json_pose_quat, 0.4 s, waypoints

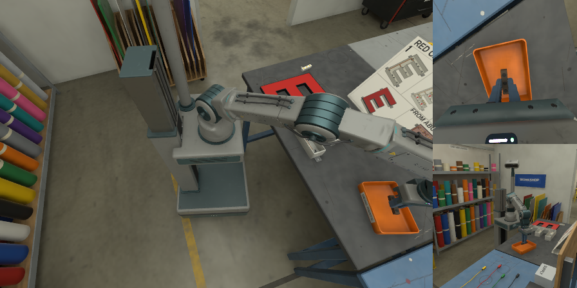R 628 -367 68, 1 0 -100, -99 15 -1, 13. Base. Camera 75 -504 749, -2 50 -86, 100 -4 -5
{"arm": {"position": [0.628, -0.367, 0.068], "rotation": [0.002, -0.651, 0.759, -0.002], "gripper": 0.013}, "base": [0.000, 0.000, 0.000]}

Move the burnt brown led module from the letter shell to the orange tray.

{"arm": {"position": [0.628, -0.367, 0.041], "rotation": [0.002, -0.651, 0.759, -0.001], "gripper": 0.000}}
